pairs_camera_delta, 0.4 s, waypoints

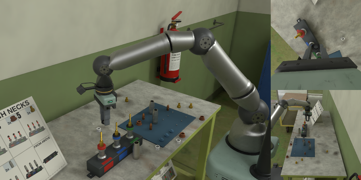R -118 117 1011, -2 91 42, -46 -39 80, 28. Base. Camera 1525, 2 -91 -42

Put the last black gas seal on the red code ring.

position x=-7 y=+12 z=-71 rotation rx=-0.4 ry=+0.5 rz=+0.1 grip=-27 | base forward=+0 left=+0 turn_left=+0.0
